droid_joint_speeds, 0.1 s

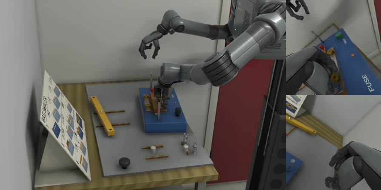R joints -12 43 -4 129 26 -71 26, 480 -331 208, 0 0 -100, 100 0 0, 27, tips 17 25 123, 25 68 124, 6 69 124, -13 40 66. L joints 54 46 -90 112 50 -32 9, 424 -28 93, -1 1 -100, -20 98 1, 27, tips 17 -25 123, 25 -68 124, 6 -68 124, -13 -40 66. Torso joints 850. Base. Camera 591 1430 840, -4 -90 -44, -100 3 3

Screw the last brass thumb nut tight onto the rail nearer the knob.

[0.00, 0.00, 0.01, -0.01, 0.01, 0.01, -0.01, 0.72, 0.000, 0.000, 0.000, 0.000, 0.000, 0.000, 0.000, 0.000, 0.000, 0.000, 0.000, 0.000, -1.19, -0.34, 0.72, 0.09, -1.93, -1.03, 2.01, 0.72, 0.000, 0.000, 0.000, 0.000, 0.000, 0.000, 0.000, 0.000, 0.000, 0.000, 0.000, 0.000, 0.000, 0.000, 0.000, 0.00]
